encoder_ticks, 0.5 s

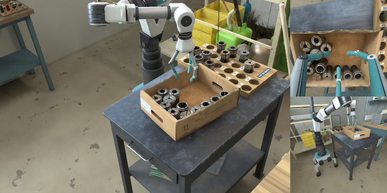R joints 143 58 -124 118 109 -83 2, 555 -296 939, 4 0 -100, 64 77 2, 65, tips 0 -39 199, 34 20 199, -34 19 199. Torso joints 224. Base. Camera 1325 -1201 1771, -60 50 -62, 68 73 -8
3672,2705,642,3388,3291,1102,2075,65,0,-39,199,34,20,199,-34,19,199,224,0,0,2048

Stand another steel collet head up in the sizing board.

3580,2724,670,3190,3236,1078,1834,64,0,-39,199,34,19,199,-33,19,199,225,0,0,2048
